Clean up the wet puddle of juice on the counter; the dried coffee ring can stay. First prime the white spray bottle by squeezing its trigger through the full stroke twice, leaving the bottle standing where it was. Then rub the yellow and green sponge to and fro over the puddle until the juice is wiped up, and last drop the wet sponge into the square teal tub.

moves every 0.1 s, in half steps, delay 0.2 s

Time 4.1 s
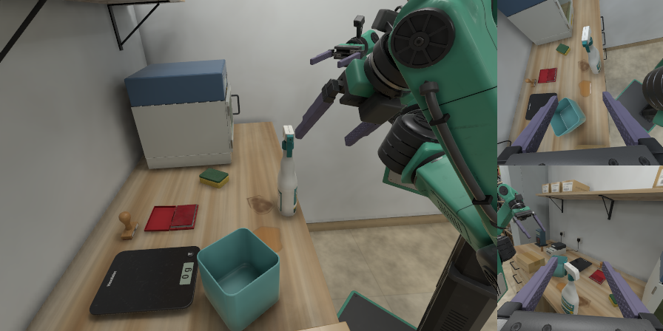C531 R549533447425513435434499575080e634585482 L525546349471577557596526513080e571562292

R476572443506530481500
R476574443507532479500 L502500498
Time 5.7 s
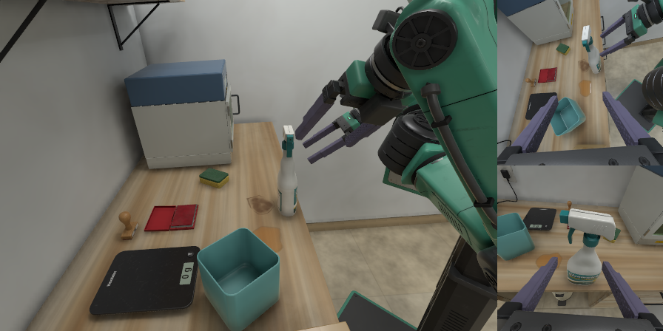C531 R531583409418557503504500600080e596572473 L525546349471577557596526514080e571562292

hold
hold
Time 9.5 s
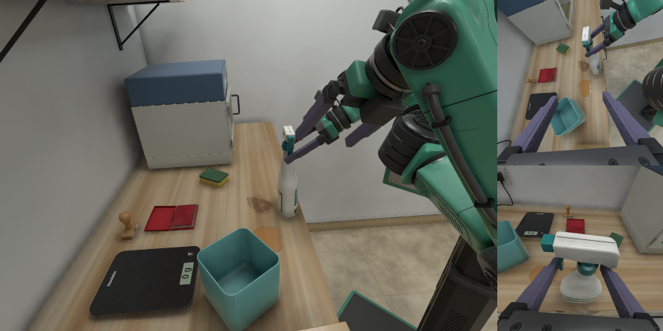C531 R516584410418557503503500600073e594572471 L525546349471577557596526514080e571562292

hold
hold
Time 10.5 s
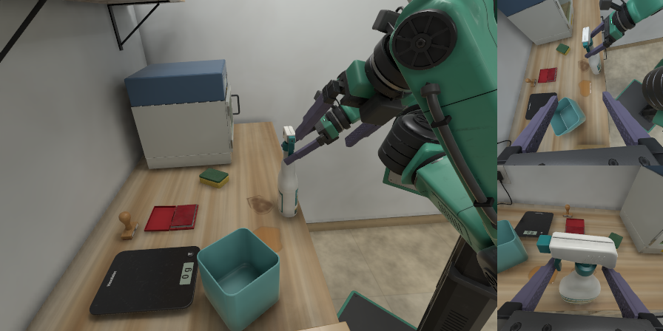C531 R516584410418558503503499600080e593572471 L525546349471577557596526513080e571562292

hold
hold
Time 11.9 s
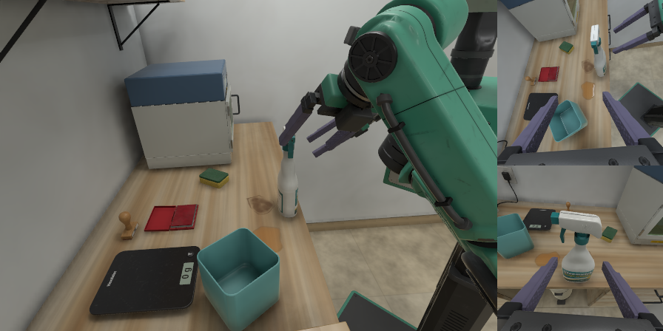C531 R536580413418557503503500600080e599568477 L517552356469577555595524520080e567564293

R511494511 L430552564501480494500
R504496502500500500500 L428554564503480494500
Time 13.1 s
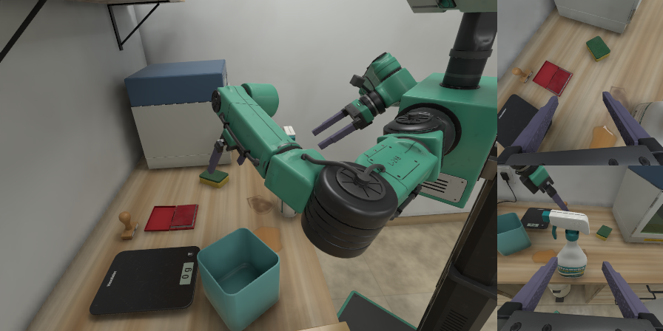C531 R539578417418557503503500600080e606567481 L475588403462584539580509560080e523551310

L481548596502478496500
L481550596500478496500e459518606
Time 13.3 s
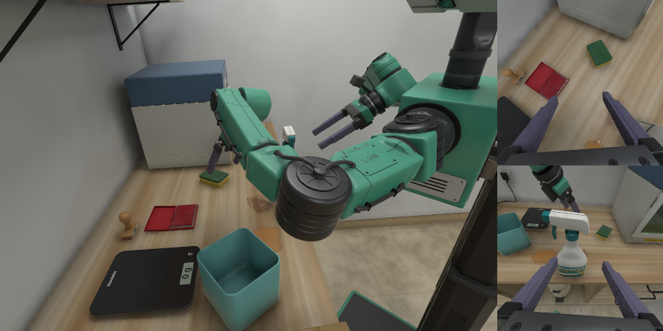C531 R539578417418557503503500600080e605567481 L472594413461585536575506566080e515554320

L481550594501478494500e471518611
L479546594501478494500e483522613
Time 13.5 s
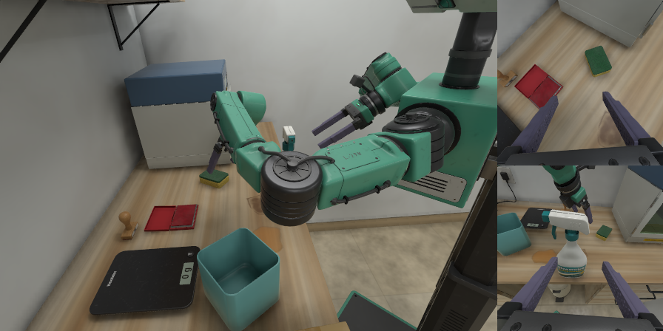C531 R539578417418557503503500600080e605567481 L470599423460586533569505572080e510558331

L483548591501480494500e493518608
L484544583502482496500
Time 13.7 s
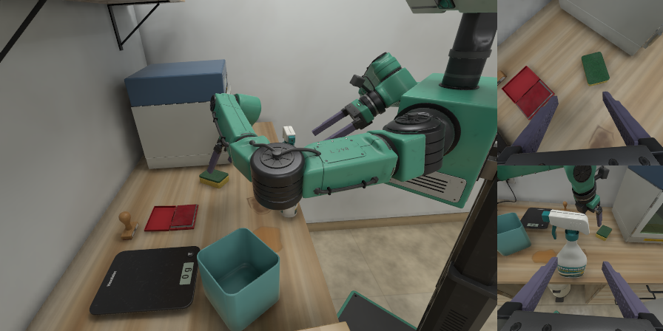C531 R539578417418557503503500600080e605567481 L467605434460587529563503577080e506559343

L489530563502486498500
L493518539500490498500
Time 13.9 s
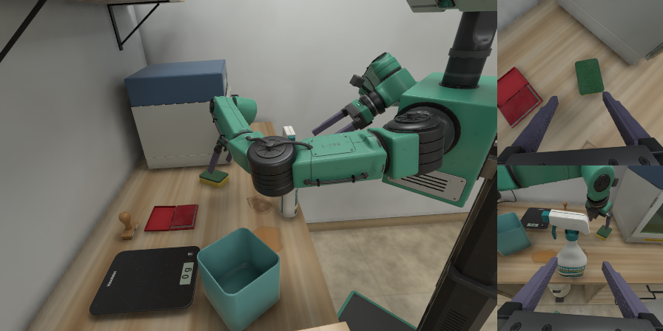C531 R539578417418558503503500600080e605567481 L465610444460588526558501582080e505561355

L498508516
L502500502502498500500
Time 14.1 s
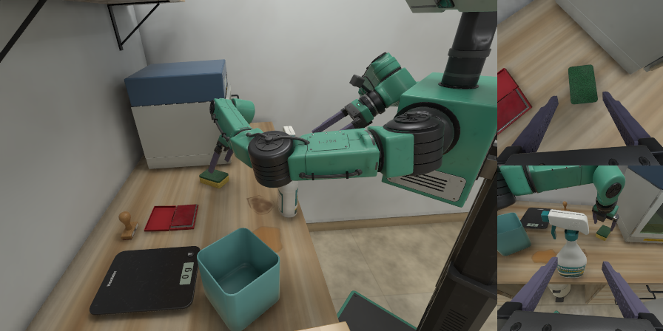C531 R539578418418557503503500600080e605567481 L464613450460588525554501584080e506562363

L502498498
hold
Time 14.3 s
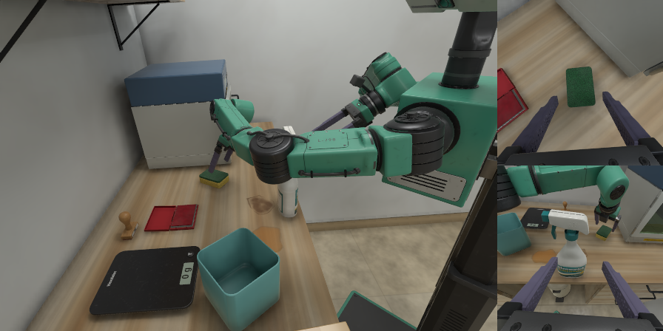C531 R540578417418557503503500600080e605567481 L464614451460589524552501585080e506563367

hold
hold
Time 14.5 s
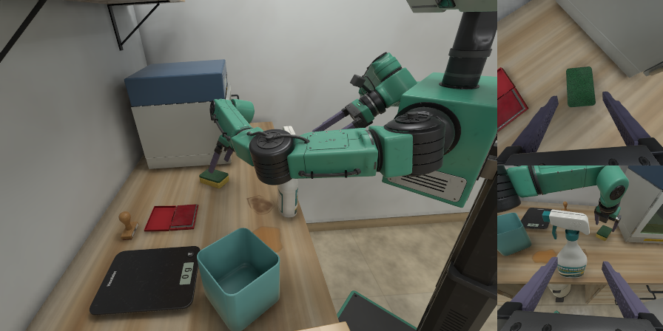C531 R540578417418557503503500600080e605567481 L463614451460588524552500585080e506563366

hold
L504496498
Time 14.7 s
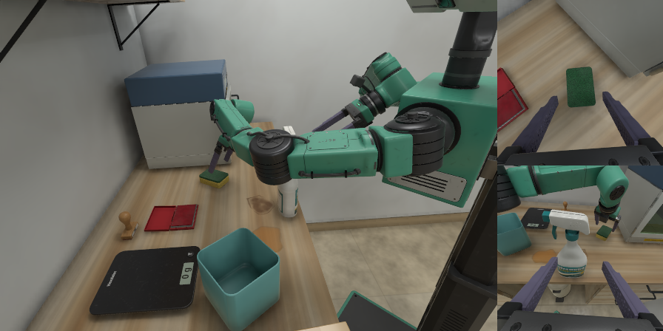C531 R539578417418557503503500600080e605567481 L463614451460588524552500585080e506563366

hold
hold
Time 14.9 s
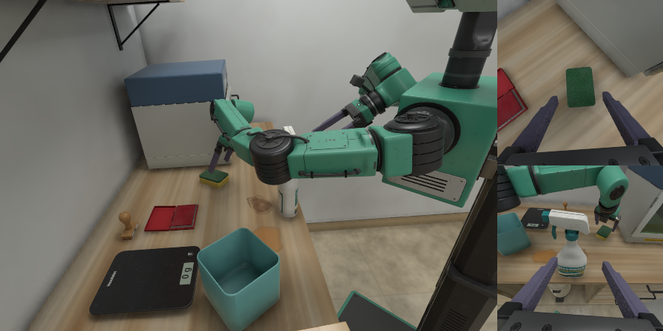C531 R539578417418557503503500600080e605567481 L463614451460588524552500585080e506563366

hold
L498512504
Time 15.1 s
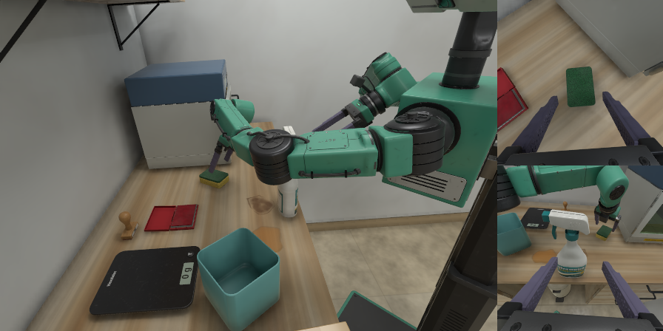C531 R539578417418557503503500600080e605567481 L464614451460588524552500585080e506563366

L491528509
L487540511
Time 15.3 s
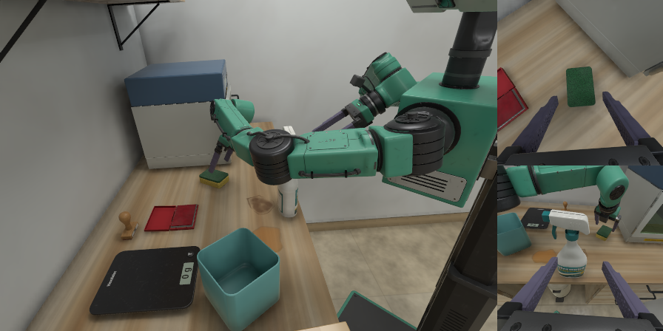C531 R539578417418557503503500600080e605567481 L463614451460588525552500585080e506563366

L484546512
L483544510
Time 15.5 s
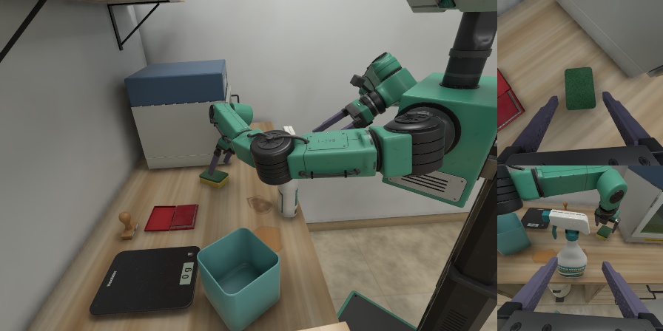C531 R540578417418557503503500600080e605567481 L462618452460588524552500585080e507564368

L485540510
L487530509
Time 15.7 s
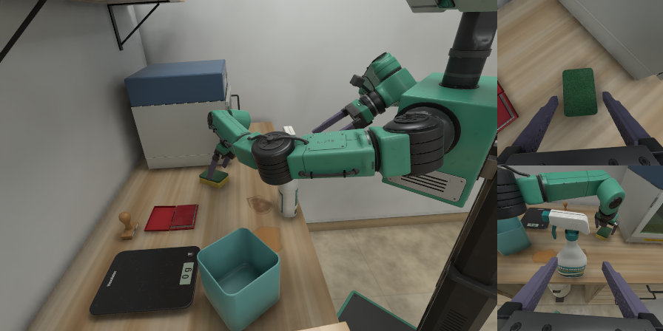C531 R539578417418557503503500600080e605567481 L460624454460589524552500585080e508566370

L491522505
L498510502
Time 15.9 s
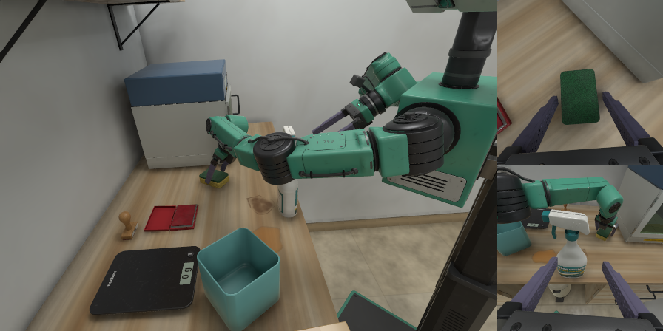C531 R539578417418557503503500600080e605567481 L458628455460589524552500585080e509567373

hold
hold
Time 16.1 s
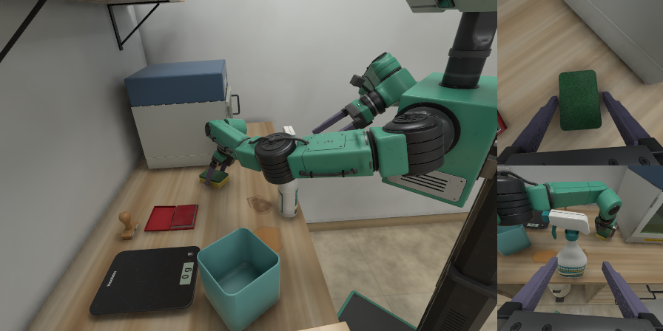C531 R539578417418557503503500600080e605567481 L457630455460589524552500585080e510568375

L502498498500500500462
hold
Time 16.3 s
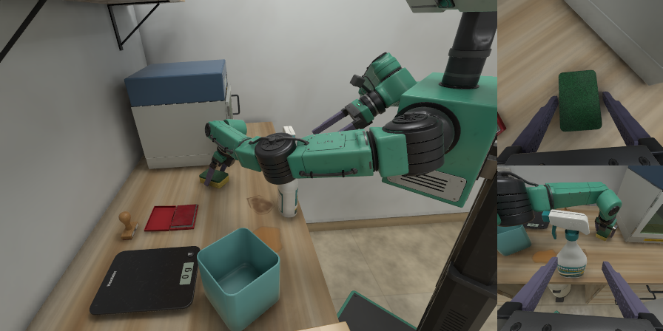C531 R539578417418557503503500600080e605567481 L457630455460588524552500585080e510568375

hold
hold
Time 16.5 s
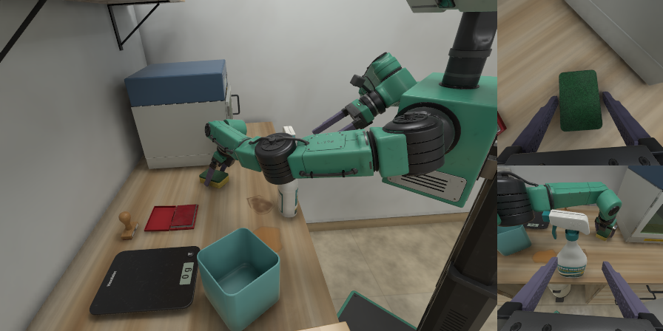C531 R539578417418557503503500600080e605567481 L457630455460588524552500585068e510568375

hold
hold
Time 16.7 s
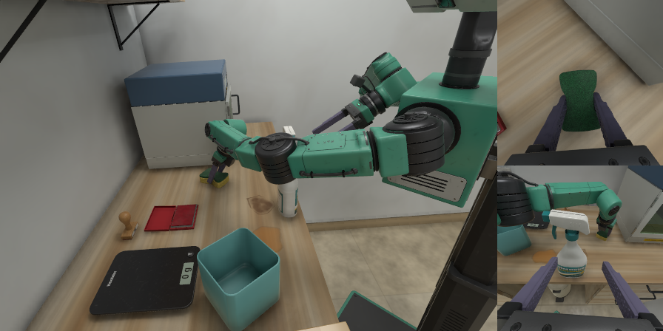C531 R540578417418557503503500600080e605567481 L457630455460588524552500585044e510568375

L510486487
L518474470
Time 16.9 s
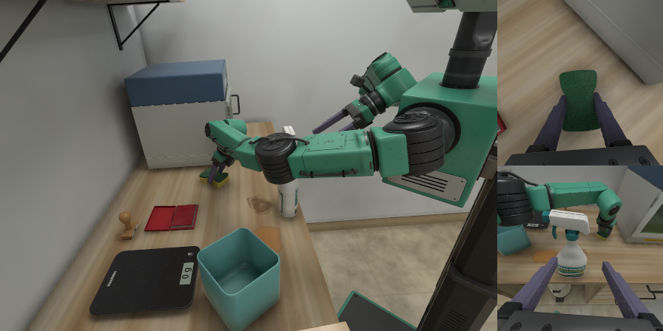C531 R540578417418557503503500600080e605567481 L457630455460588524552500585044e510568375

L524466446
L530464429500502500500
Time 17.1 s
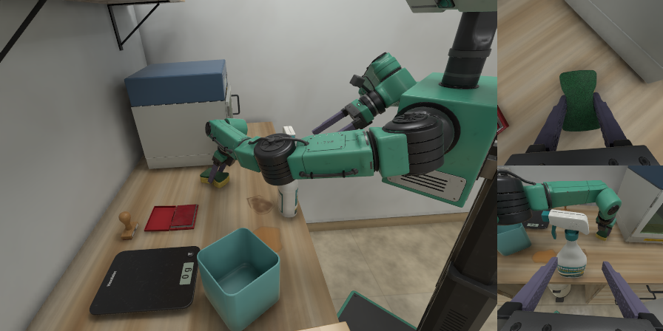C531 R539578418418557503503500600080e605567481 L458628454460588524552500585044e509568373

L532474413500504500500
L533488405500506500500
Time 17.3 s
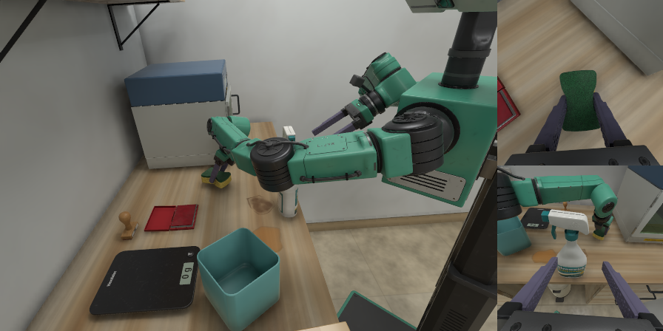C531 R539578417418557503503500600080e605567481 L461625448460588525552500585044e507567366

L533496403500508498500
L533500403498508498500
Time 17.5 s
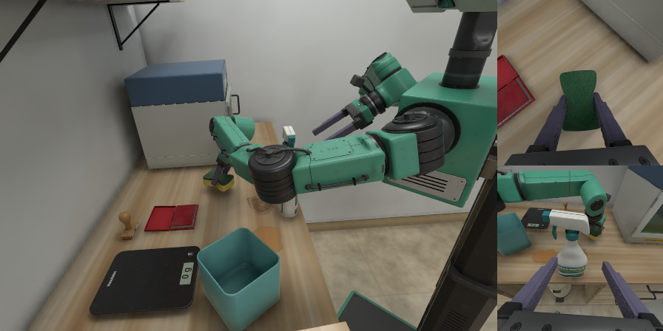C531 R540578417418557503503500600080e605567481 L464623438460588526554500584044e506566355

L533500403498506498500
L533498403498506498500
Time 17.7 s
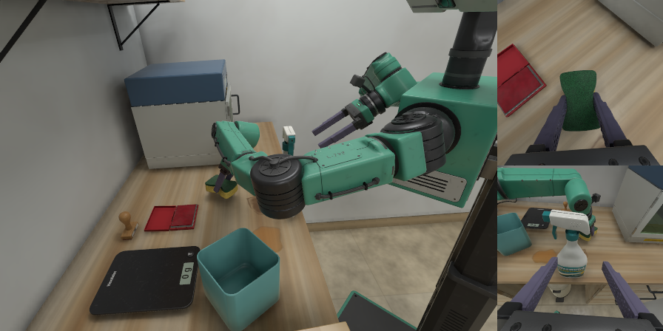C531 R539578417418557503503500600080e605567481 L467622427461588527557500582044e507565344

L535498403498508500500
L541500406500508500500
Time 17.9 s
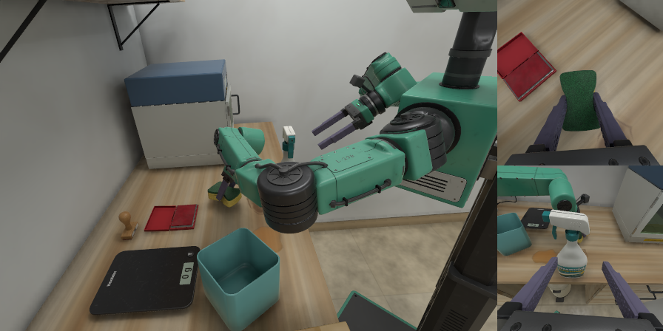C531 R539578417418557503503500600080e606567481 L471623417462588528558500581044e509563333

L550502413500508498500
L560504420498508498500
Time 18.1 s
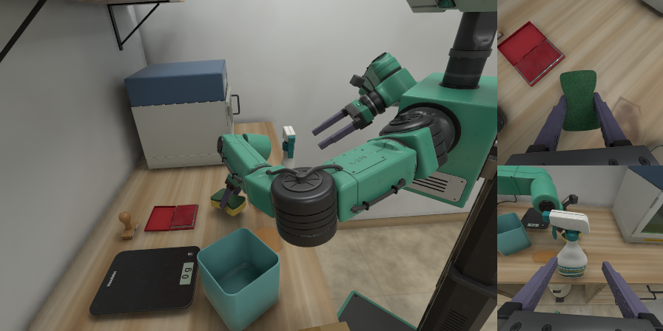C531 R539578417418557503503500600080e606567481 L475623407462588529561500579044e514560323

L566504431498508500500
L565506441500506500500e560466451
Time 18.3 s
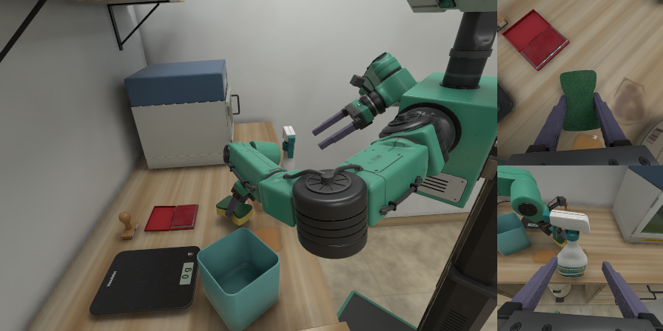C531 R539578417418557503503500600080e606567481 L480623397463588530563500577044e520555314

L549504457500504498500
L529500475500504498500
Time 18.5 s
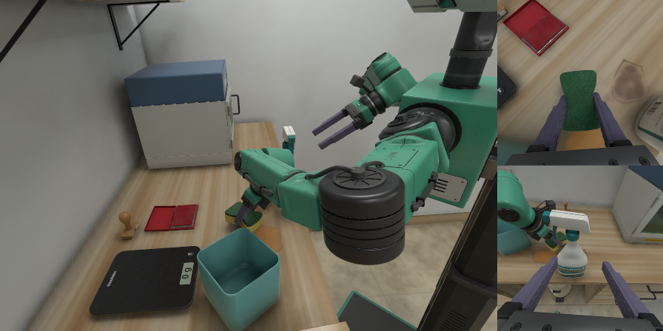C531 R539578417418557503503500600080e606567481 L487624390464588531565500576044e527550307

L514500487
hold
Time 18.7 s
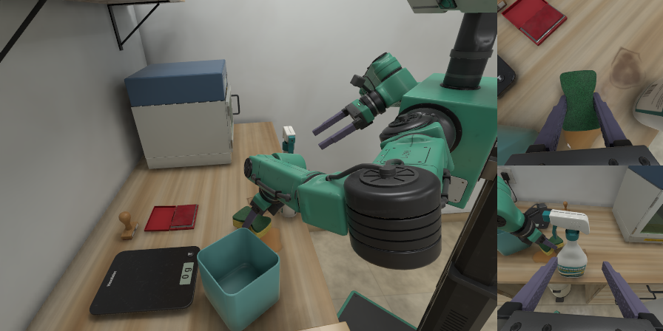C531 R540578417418557503503500600080e606567481 L492624386465588532566500575044e532548303

hold
hold
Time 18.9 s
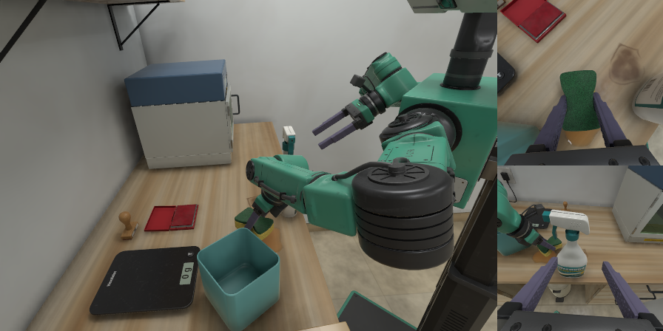C531 R539578417418557503503500600080e606567481 L493624385465588532567500574044e534546302

L504512500
L504526500
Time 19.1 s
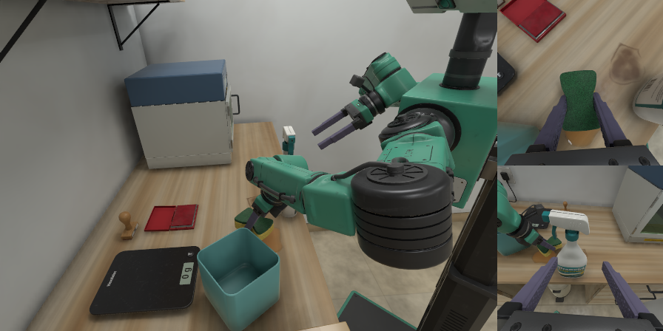C531 R539578417418558503503500600080e605567481 L493625385465588532567500574044e534546302

L502528500
L502524498
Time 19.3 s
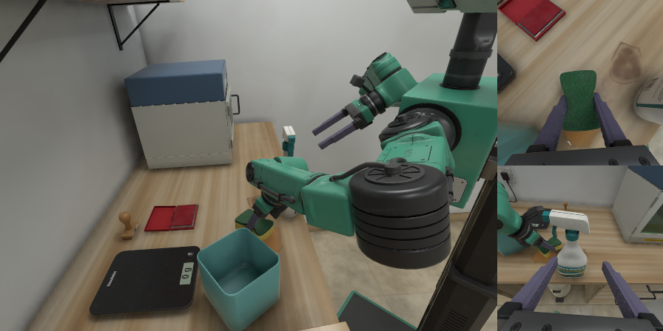C531 R539578417418557503503500600080e605567481 L493627385465588532567500574044e534547302

L509514491
L518504480
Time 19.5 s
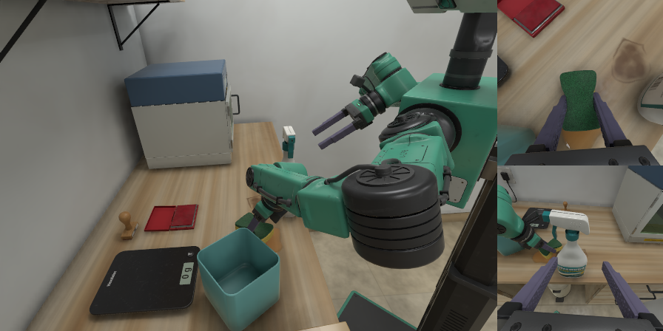C531 R539578417418557503503500600080e605567481 L493630385465588532567500574044e532547303

L528502465
L536502452
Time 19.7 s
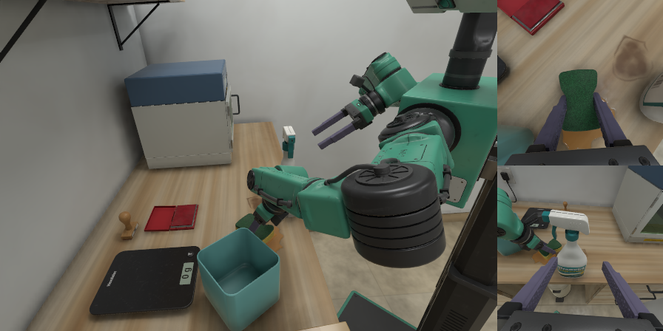C531 R539578417418557503503500600080e605567481 L493631385465588532567500574044e533547303

L541500446
L540500448e554468484
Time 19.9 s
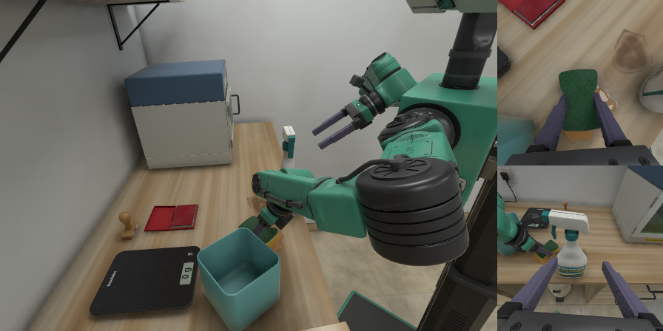C531 R539578417418557503503500600080e605567481 L496631381465588532567500574044e536545301

L533500462e544478489
L521500476
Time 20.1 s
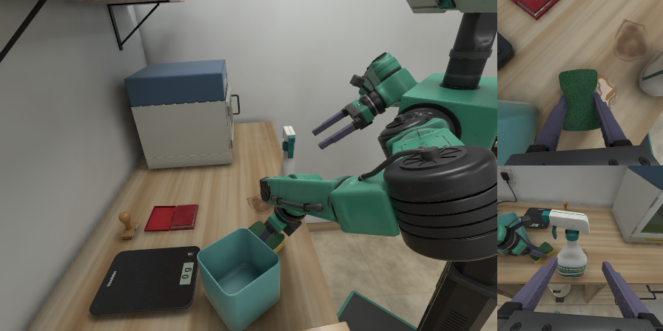C531 R539578417418557503503500600080e605567481 L500631375465588532567500574044e542541299

L507502495
L492502513
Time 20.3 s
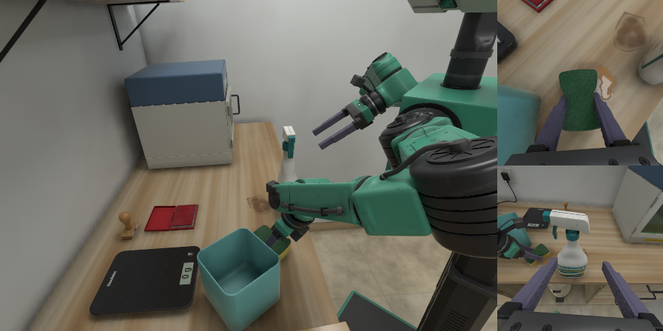C531 R540578417418557503503500600080e605567481 L503631371465588532567500574044e547538298

L478500530
L469500545
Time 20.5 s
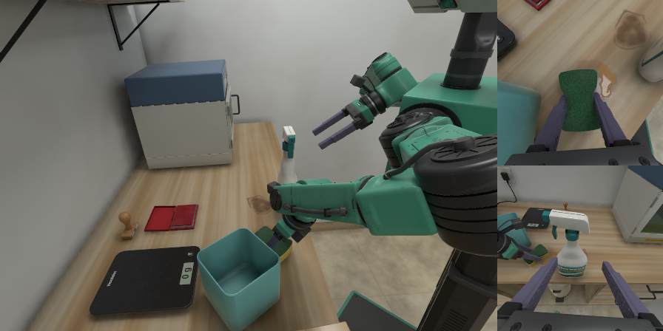C531 R540578417418557503503500600080e606567481 L503631372465588532567500574044e548537297

L464500552
L464500552
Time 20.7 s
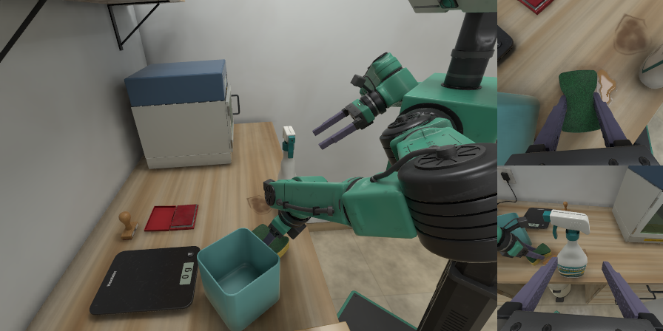C531 R540578417418557503503500600080e606567481 L501631375465588532567500574044e544540298

L471500541
L483500528
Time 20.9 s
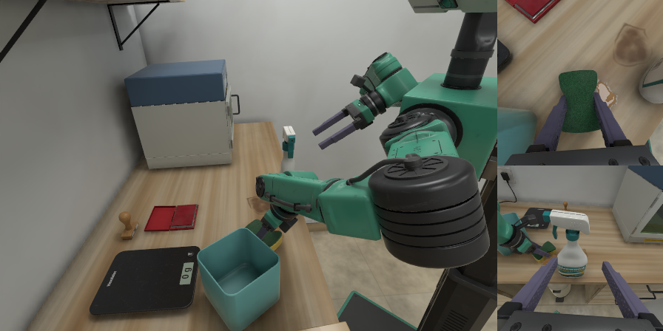C531 R540578417418557503503500600080e606567481 L497631380466588532567500574044e538544300

L501500508500502502500
L517498492500506502500
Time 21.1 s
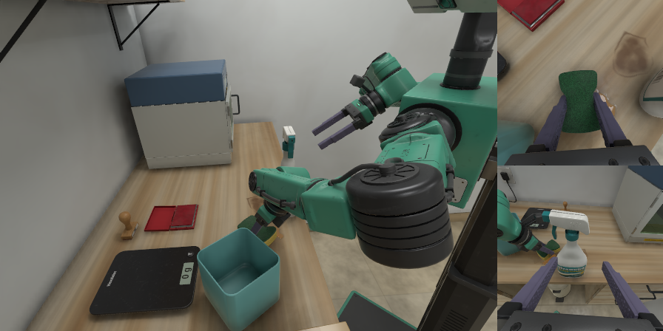C531 R539578417418557503503500600080e606567481 L494631384466589531567500574044e533547302

L535500478500510500500
L548500467500512500500
